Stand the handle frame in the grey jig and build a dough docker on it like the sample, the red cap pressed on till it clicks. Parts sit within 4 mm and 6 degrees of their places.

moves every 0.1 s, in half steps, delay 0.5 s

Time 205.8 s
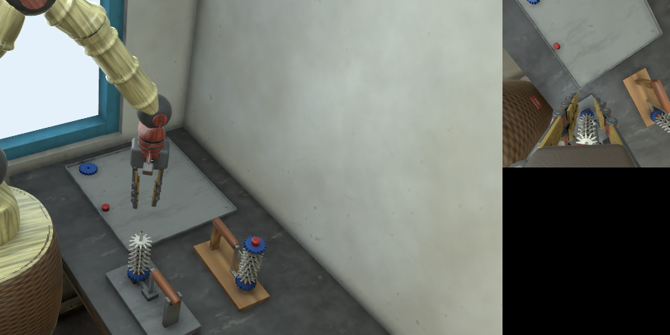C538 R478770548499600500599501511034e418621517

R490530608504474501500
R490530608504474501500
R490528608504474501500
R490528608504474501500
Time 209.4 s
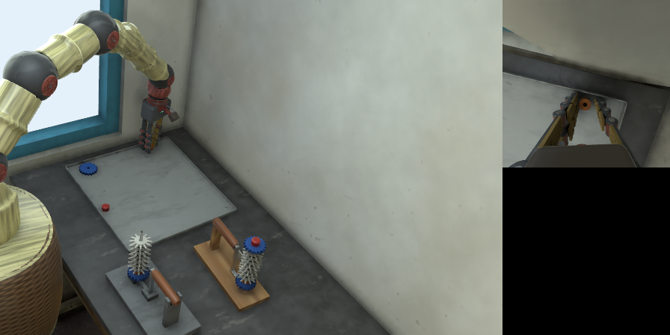C538 R466815667494600503558501581034e434679590

hold
hold
R500472490
R502446477
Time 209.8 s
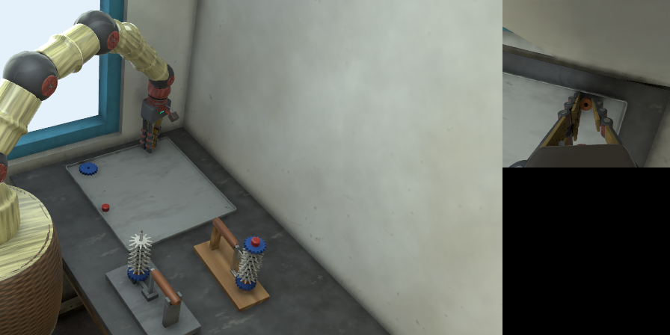C538 R466815667494600503559501581022e434680590

R506432446
R509444414500502500500
R510458406500510500500
R509466414497518500500
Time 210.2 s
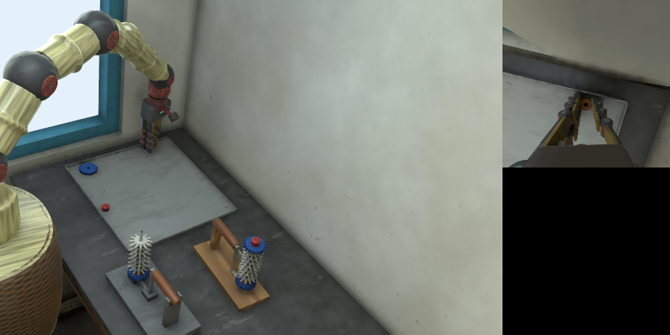C538 R466815667494600503559501581022e434680590

R509470414497528500500
R511466408497534500500
R512462400497538500500
R511460398498538499500
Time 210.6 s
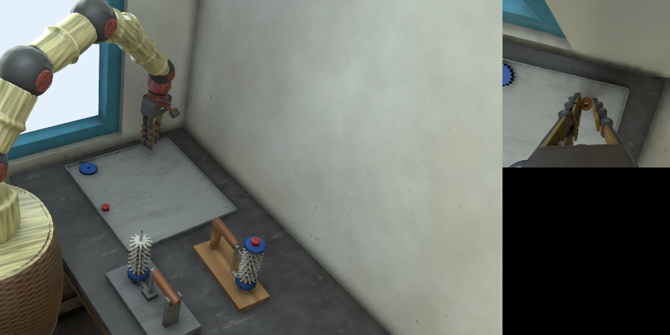C538 R467805657495600505559499581022e433667582

R512462396498538499500
R512464396497538500500
R513464399499540502500
R510464399499540502500
